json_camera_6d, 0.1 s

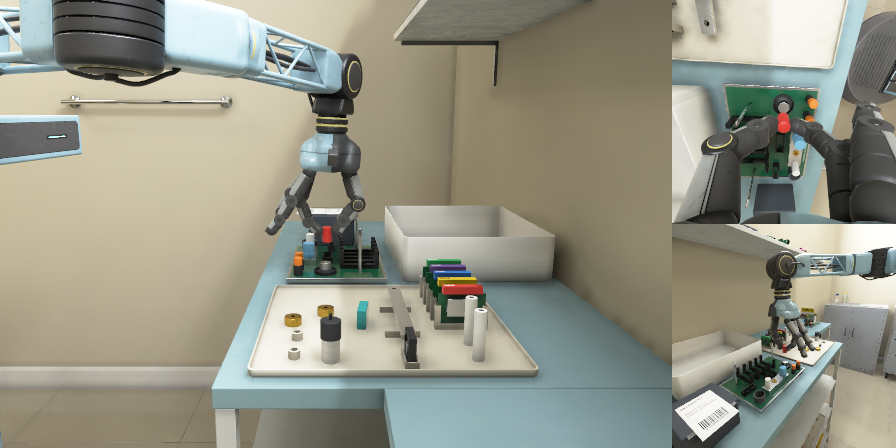R -17 3 1063, -5 98 19, -100 -5 -2, 12, tips 0 -19 175, 30 102 174, 0 16 177, -30 98 175. Camera 321, 0 -98 -20
{"arm": {"position": [-0.017, 0.003, 1.063], "rotation": [0.006, 0.190, -0.982, -0.999, -0.048, -0.016], "gripper": 0.012, "thumb": [0.000, -0.019, 0.175], "index": [0.030, 0.102, 0.174], "middle": [0.000, 0.016, 0.177], "ring": [-0.030, 0.098, 0.175]}}

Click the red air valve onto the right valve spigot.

{"arm": {"position": [-0.033, -0.008, 1.112], "rotation": [0.007, 0.195, -0.981, -0.999, -0.050, -0.017], "gripper": 0.000, "thumb": [0.000, -0.007, 0.170], "index": [0.030, 0.108, 0.170], "middle": [0.000, -0.002, 0.170], "ring": [-0.030, 0.094, 0.176]}}
